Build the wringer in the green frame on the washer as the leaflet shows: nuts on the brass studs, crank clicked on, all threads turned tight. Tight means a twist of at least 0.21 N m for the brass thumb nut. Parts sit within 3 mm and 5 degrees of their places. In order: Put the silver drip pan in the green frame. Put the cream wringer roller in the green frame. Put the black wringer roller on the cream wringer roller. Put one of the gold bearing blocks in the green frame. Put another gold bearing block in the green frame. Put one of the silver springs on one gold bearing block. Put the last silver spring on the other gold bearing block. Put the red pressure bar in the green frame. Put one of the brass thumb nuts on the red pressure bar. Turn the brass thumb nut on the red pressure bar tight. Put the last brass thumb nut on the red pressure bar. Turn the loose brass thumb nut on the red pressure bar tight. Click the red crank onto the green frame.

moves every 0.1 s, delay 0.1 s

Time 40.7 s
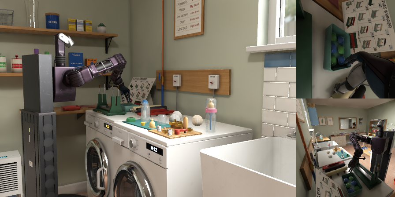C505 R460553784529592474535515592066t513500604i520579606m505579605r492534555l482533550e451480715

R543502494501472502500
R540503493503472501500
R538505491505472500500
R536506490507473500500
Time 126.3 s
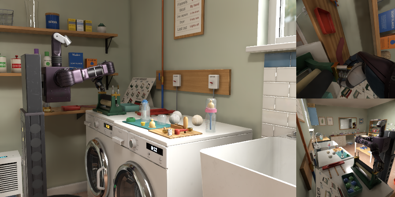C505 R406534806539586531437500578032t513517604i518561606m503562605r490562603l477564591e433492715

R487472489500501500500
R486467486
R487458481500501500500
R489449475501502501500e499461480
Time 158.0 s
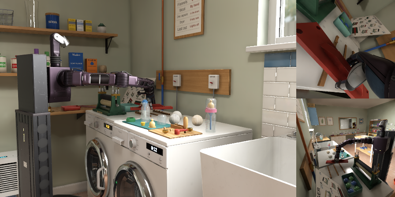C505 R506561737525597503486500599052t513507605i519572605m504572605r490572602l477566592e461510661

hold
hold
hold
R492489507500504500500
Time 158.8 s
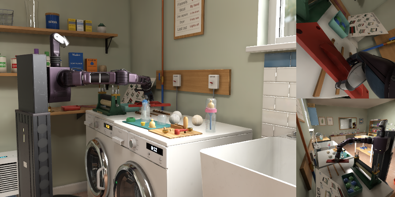C505 R501555743526597499495502600052t513507605i519572605m504572605r490572602l477566592e461506663

R467451539493518500500e496465539
R460451535492519500500e492463540
R454453531492519501500e488464540
R449456527493518502500e482458537
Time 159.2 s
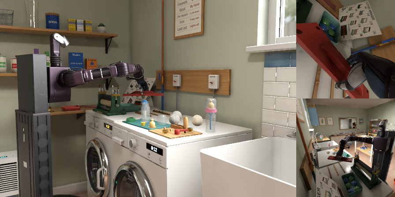C505 R489537758523596483519512597052t512507605i519572605m504572605r490572602l477566592e460493678

R446460523495518502500e475450534
R442463520497519502500e467444531
R440467517498519501500e461447528
R438471515500519500500e457451526
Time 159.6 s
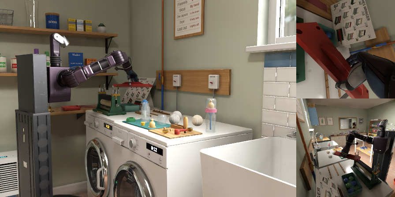C505 R468521768514595471543520588052t512507605i519572605m504572605r490572602l477566592e450474692

R437477514502520499500e454457524
R436484514505521496500e451463524
R437491515508522493500e451471525
R447500513509520492500e456481524
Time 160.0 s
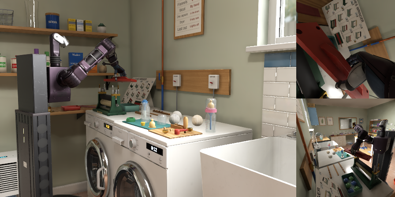C505 R443513773508595470566517573052t512507605i519572605m504572605r490572602l477566592e432456702

R459506511508518492500
R474509506506514494500
R484508502503510496500
R492504499501505498500
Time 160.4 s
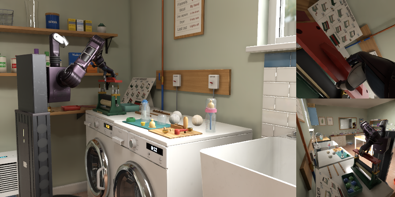C505 R426515778512597478584502554052t512507605i519572605m504572605r490572602l477566592e416450711

hold
hold
hold
hold
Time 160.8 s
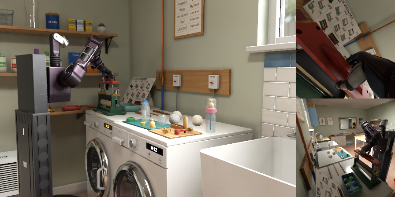C505 R424517778513597478586500551052t512507605i519572605m504572605r490572602l477566592e414450713

hold
Rt505552479i498468492m501483496
hold
hold
hold
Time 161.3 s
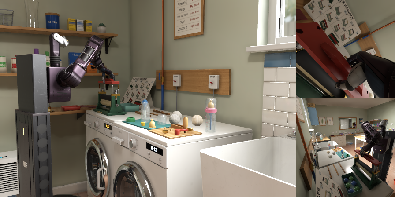C505 R424517778512597478586500551052t513507605i517572605m504572605r490572602l477566592e414450713

hold
hold
R498498499
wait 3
R498499500
R498501500500499500500
R498503500
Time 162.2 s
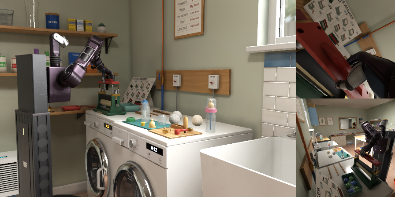C505 R424517778512597478586500551052t514507605i517572605m504572605r490572602l477566592e414450713

R499504500501499499500
R499504500501499499500
R498504499
R498504499500499500500
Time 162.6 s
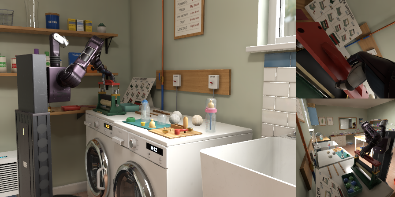C505 R424519778514597479585499552052t513507605i517572605m504572605r490572602l477566592e414451713

R498506500
R498508500t503552479r501492499
R499498500
hold
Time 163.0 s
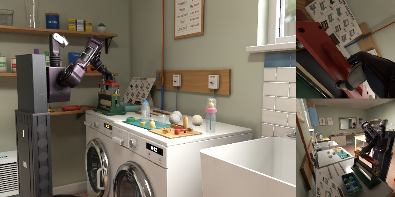C505 R424519778514597480585499553052t513507605i516572605m504572605r489572602l477566592e415451714

hold
hold
hold
hold
